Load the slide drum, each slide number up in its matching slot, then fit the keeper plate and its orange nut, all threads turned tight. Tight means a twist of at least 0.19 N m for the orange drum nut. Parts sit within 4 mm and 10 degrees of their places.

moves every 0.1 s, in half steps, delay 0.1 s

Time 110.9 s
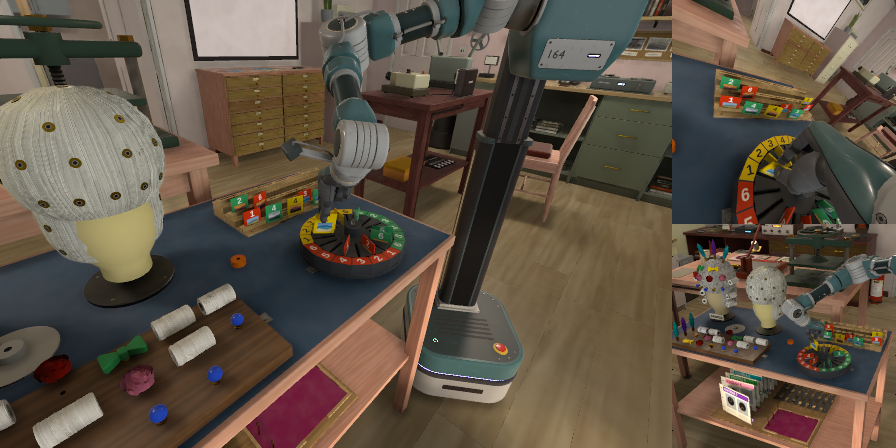C530 R496579397486599507486491599000t515539624i517551625m507545563r490542556l478542551e506503442

hold
R503500503
R501504504499500498500
R499508504
R501510502499502498500
R502510501
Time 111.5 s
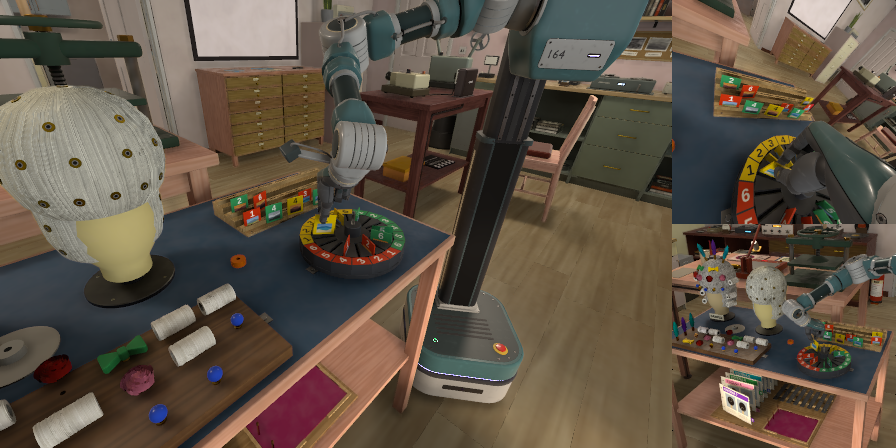C530 R495580397487599507486491599000t515539624i517551625m507545563r490542556l478542551e506503442

R505508503
R505508503501500498500
R502508501502500493500
R498510501502500491500
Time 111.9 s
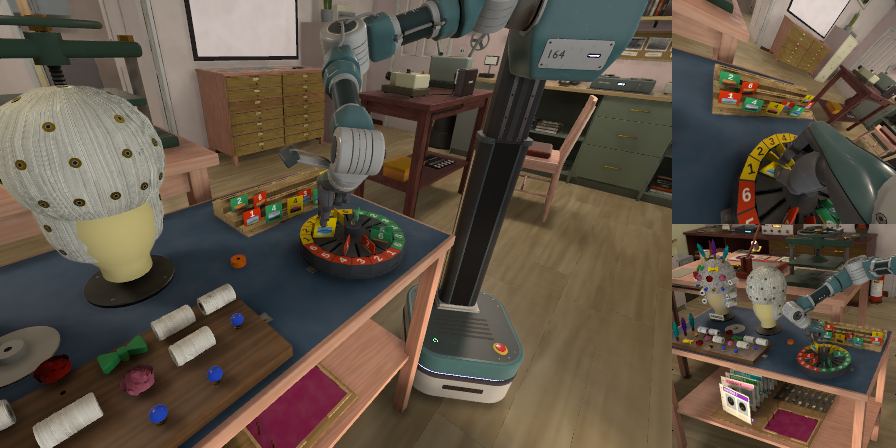C530 R496583397489599508486491599000t515539624i517551625m507545563r490542556l478542551e507504441

R496510499502500491500
R496508501502498491500
R498508501502498493500
R498510501502500493500
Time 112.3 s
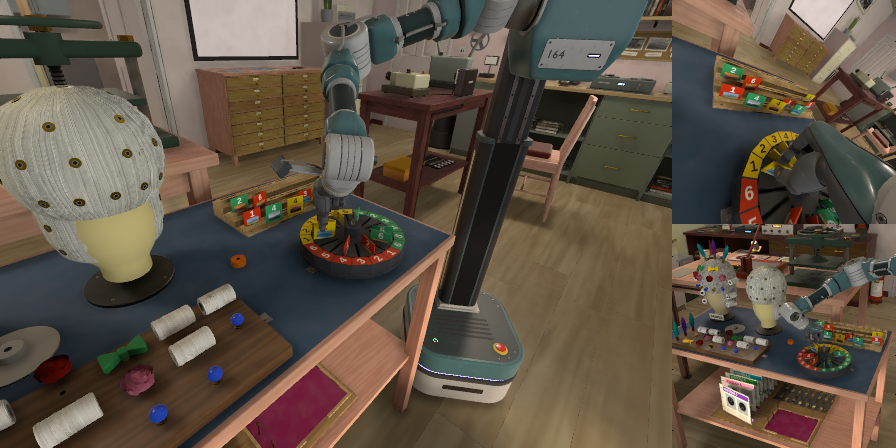C530 R495585397496600509485490598000t515539624i517551625m507545563r490542556l478542551e507505440

R500510500503500495500
R500508500501500498500
R501508502t503512496i502490496r500501500
R501508502
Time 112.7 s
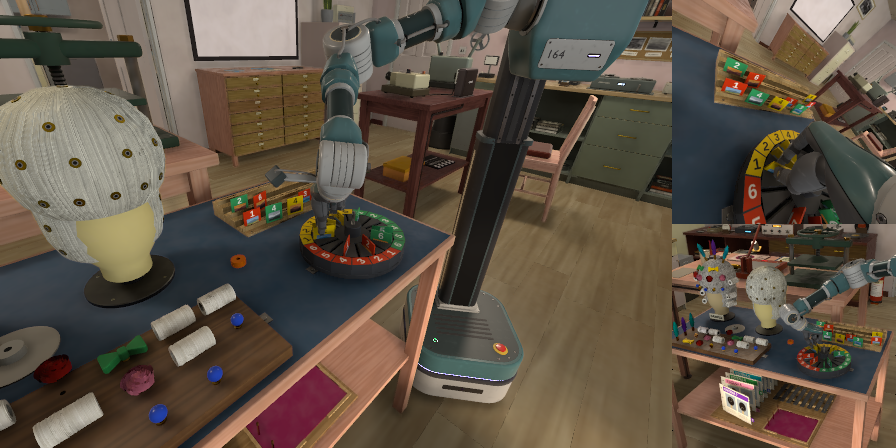C530 R494587396499599511485489598000t515539624i517551625m507545563r490542556l478542551e508507438

R502506501
hold
hold
R502498501t501508497i501492497
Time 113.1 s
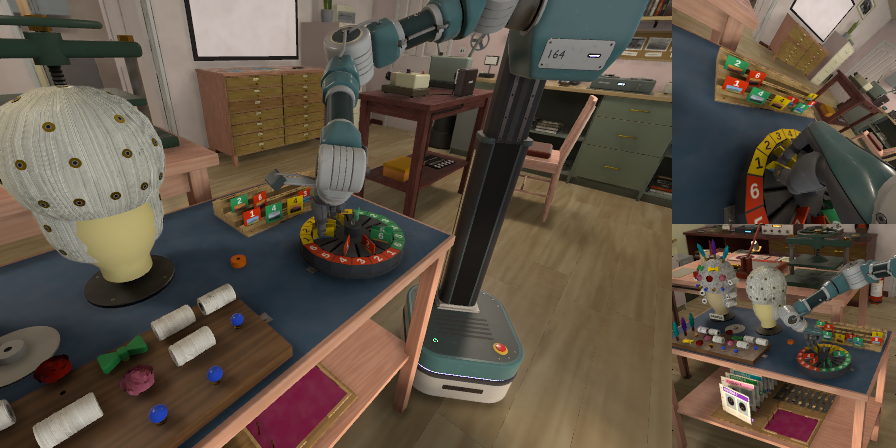C530 R495588397499599511485489598000t515539624i517552625m507545563r490543556l478542551e509507438

Rt500502499i500498499
R502496501t500499500i500501500
R502494501t500499500i500501500
R502488501t500498500i500502500
R501478502t500498500i500502500
R494460508500496500500t500494500i499508500m500500502r500499502l500499501
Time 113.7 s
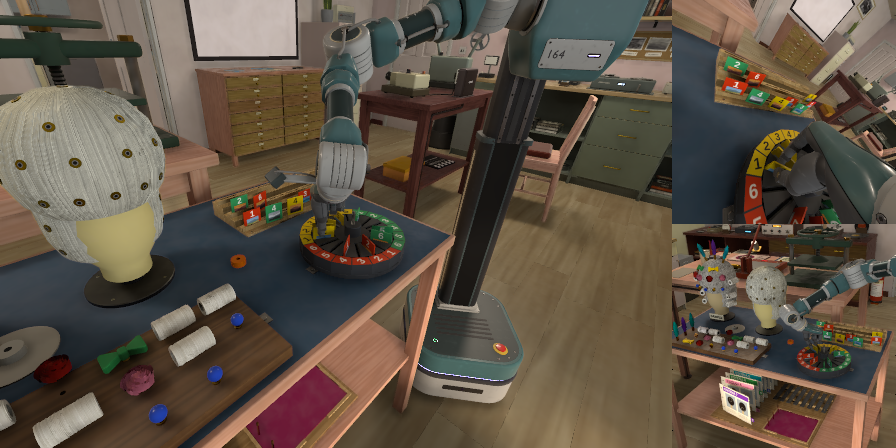C530 R494586396499599511485489598000t515537624i517554626m507545563r490543556l478542551e508506439

R480448520500490500500m500499505r500497503l500499503
R456450545500474500500t500497500m500497506r500498506l501498506
R429458566500460500500t500499500m500499507r500499504l500499504
R412474581501450502500r500500503
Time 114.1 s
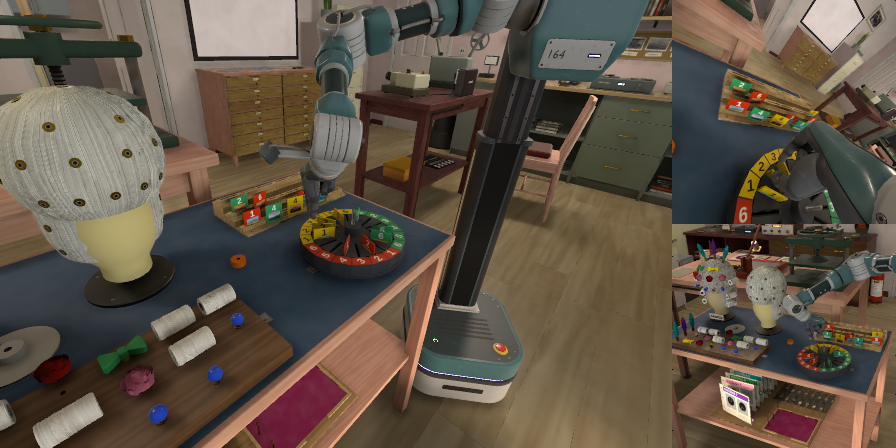C530 R485576405497599510467489594005t515532624i516562626m507543569r490541561l478540555e503496449

R407488587499448502500m499501504r500500502l500500502
R409498586501446502500
R410504582501448502500m500500502r500500502
R422510572500454500500m500500502r500500502l500500502
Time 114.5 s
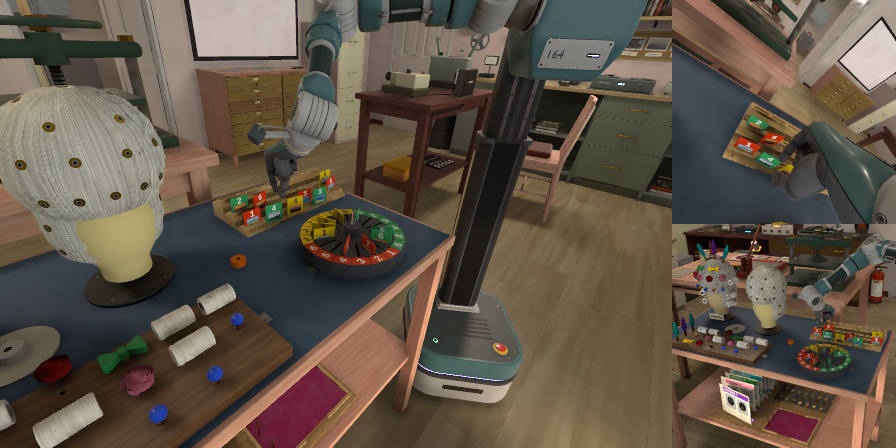C530 R464576423493599508434489575006t515532624i516562626m506544573r490541563l478540557e501483465

R437512560498464501500r500500502
R459512540498476501500r500500502
R476512525501486502500l501500501
R490508511501494502500l501499501
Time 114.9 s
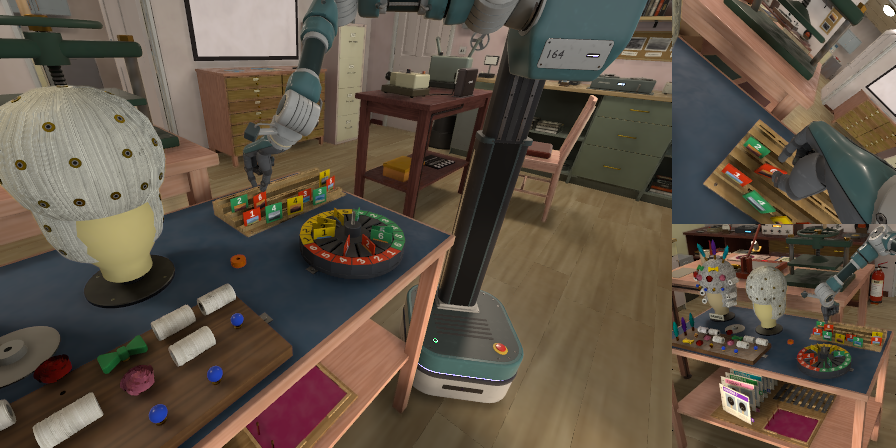C530 R454579432491599506421489560006t515532624i516562626m506543574r490540566l478540559e501477470

hold
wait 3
R502498501
R502500501
R502506501
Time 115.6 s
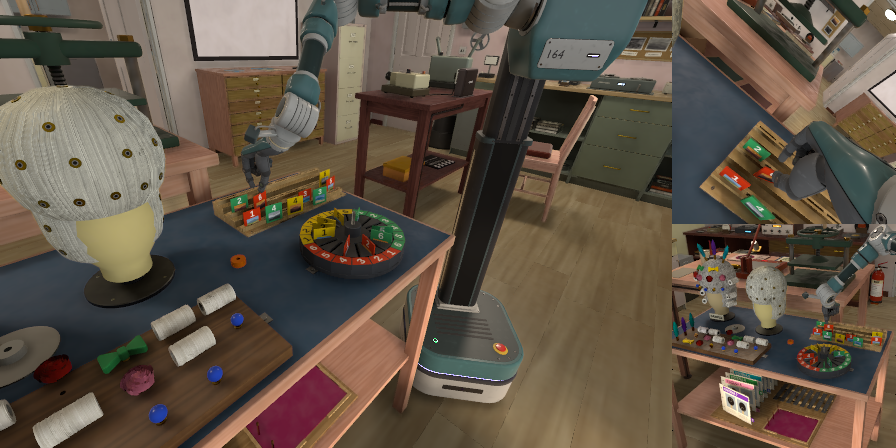C530 R453579432491599506420489560006t515532624i516562626m506543574r490540566l479539560e501477470

R502514501
R502522501
R502526501
R502520501
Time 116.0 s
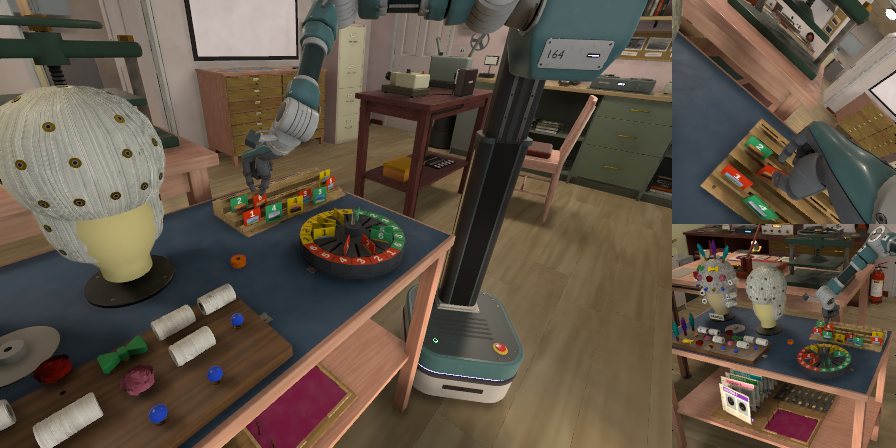C530 R453583432491599506420489560006t515532624i516562626m506543574r490540566l479539560e501480468

R504512501t500502500i500497500
R502506501t500504500i500494500
Rt500504500
R502500501t500504500i500494500
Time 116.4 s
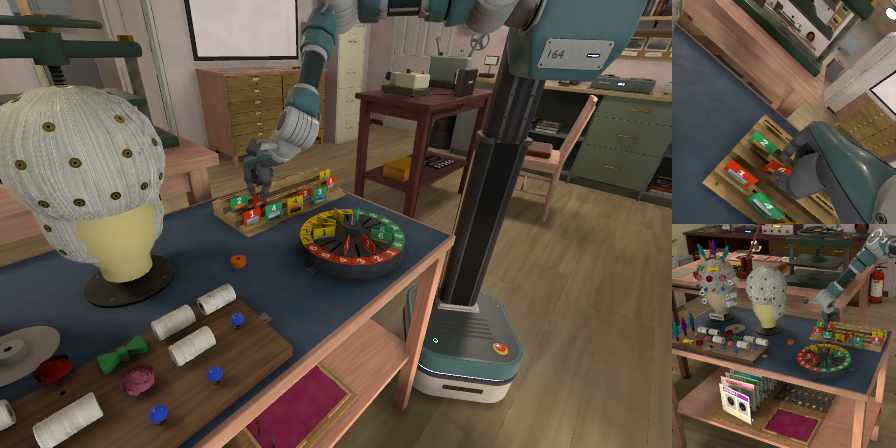C530 R454586432491599506420489560002t515534624i516558626m506544574r490540566l479539560e501481468

Rt500504500i501494500
Rt500504500i501494499
Rt500504500
Rt500501499
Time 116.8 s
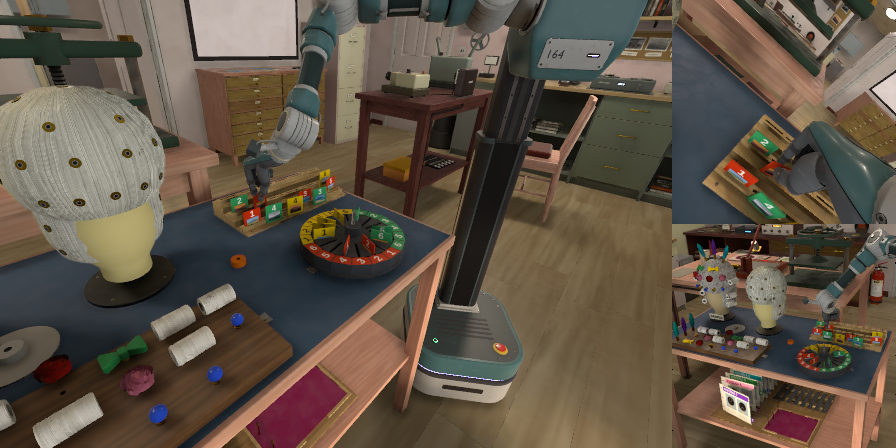C530 R454586432491599506420489560000t515538625i517553626m506544574r490540566l479539560e501481468

R502488501t501506498i501493498m500500499r500500499l500500499
R502476501t501510496i502488496m500500497r500500497l500500497
R502458499t501511496i502488495l501500497
R507444496498502501500t501511496m500500497r500500497
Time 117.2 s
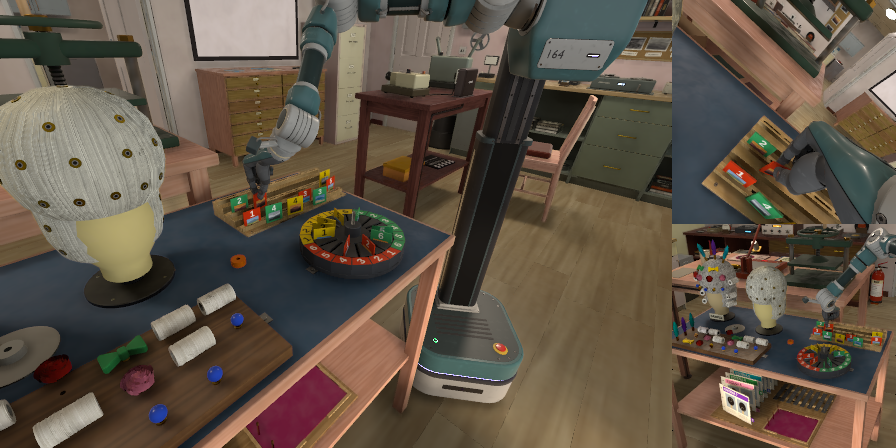C530 R454583432491599506420489560000t515538624i517551626m506544572r490540564l479539558e501478469

R525432479498506501500t501511496i502489496m500500497r500500497l501501497
R548428461498512501500m500500497
R569436440497518503500m500500497r500500497
R583450429495522503500m500500497r499500497l500500498
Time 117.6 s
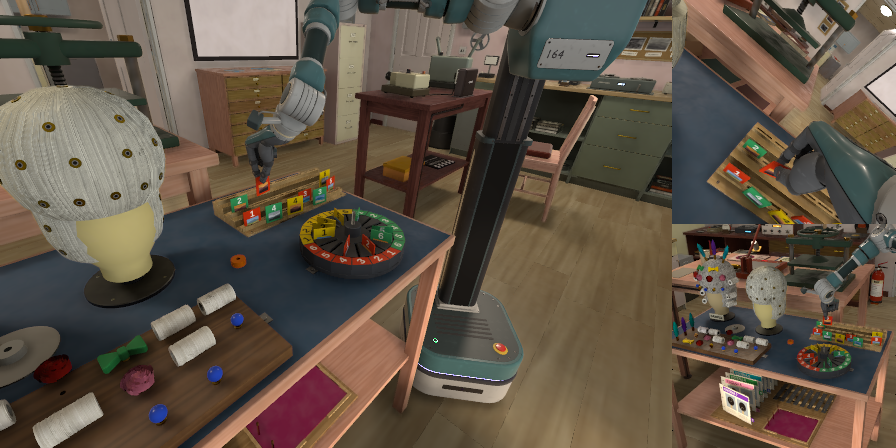C530 R460568426490599505425489565000t515539624i517552626m506544569r491540561l479540555e501475471

R589468421495524503500
R592482418495526503500m500500497r500501497l500500498
R594496417495526505500
R595508419495524505500m500500497l500501499e506568422
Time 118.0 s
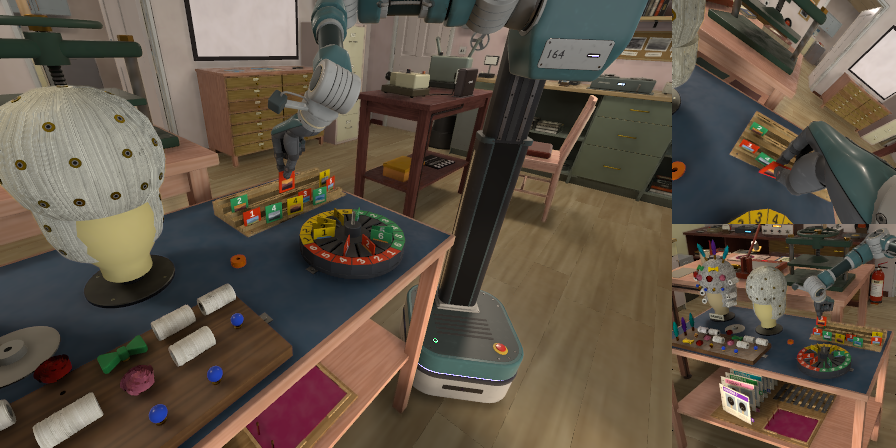C530 R479562409488599503437490577000t515539624i517551626m506544566r490541558l479540553e501486461

R589528423495522503500e513566416
R577542432495520503500t502511497m500501498r499501499l500501499
R554556455497514503500
R531562477499508502500
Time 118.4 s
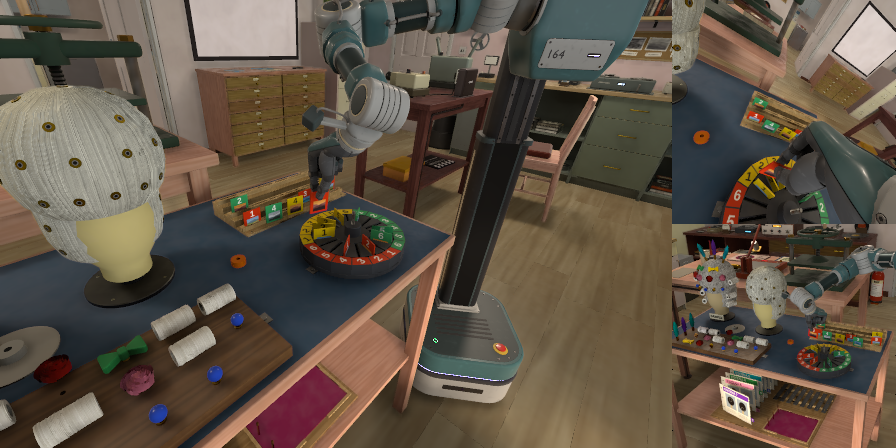C530 R496569393485599502451491586000t515539624i517551626m506544563r490542557l478541552e504499445

R515552494
R504532501
R502514501
R502504501
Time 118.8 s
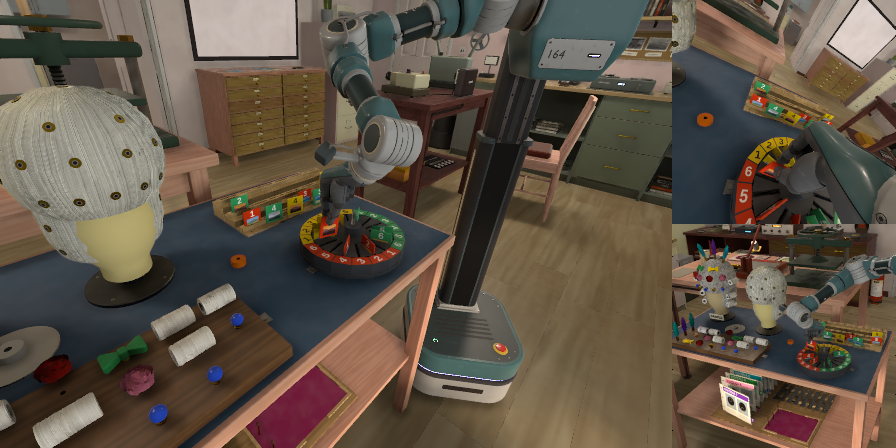C530 R498579392484599502453491588000t515539624i517552626m506545563r490542556l478541551e506504442

hold
hold
hold
R502500501502504499500
R502504501504506499500
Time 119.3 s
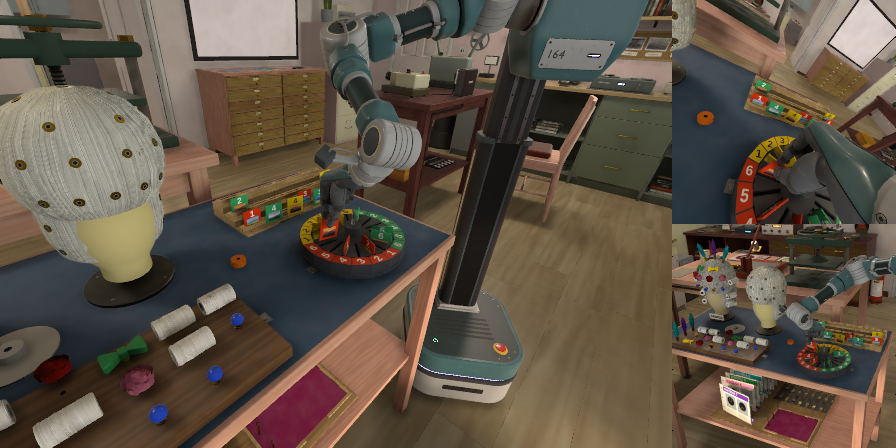C530 R498579392484599503453490588000t515539624i517552626m506545563r490542556l478541551e506504442

R504508499504506499500
R502508501
R503508503
R503510503
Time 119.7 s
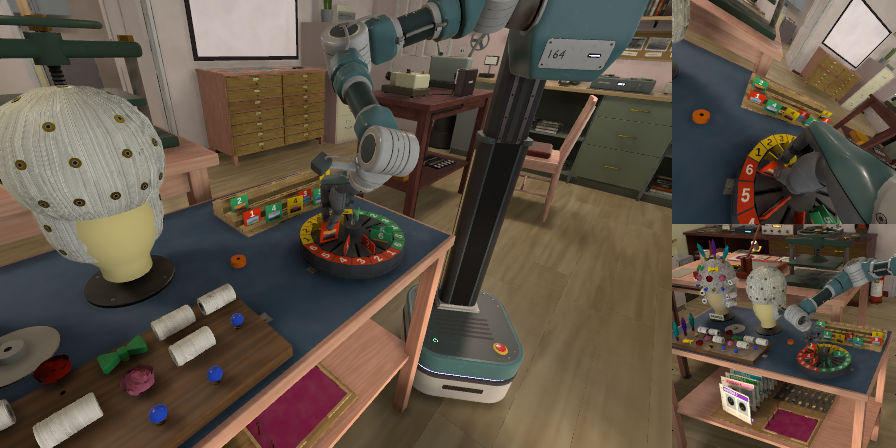C530 R499581392485599505456489589000t515539624i517552626m506545563r490542556l478541551e507505440

R503510503502500499500
R502510501505500497500
R499508498504500493500
R497508497504500493500
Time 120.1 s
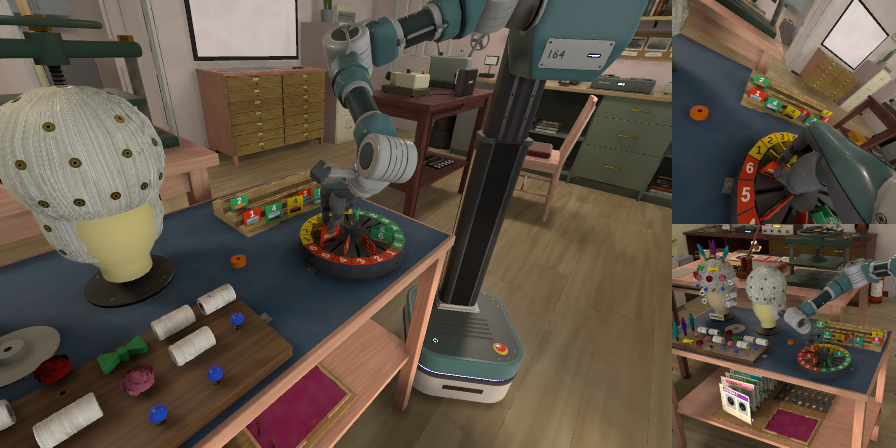C530 R499584392488599507455488589000t515539624i517552626m506545563r490542556l478541551e508507439

R498508499504500493500
R498510499506500492500
R498510499507500494500
R499508498503500495500
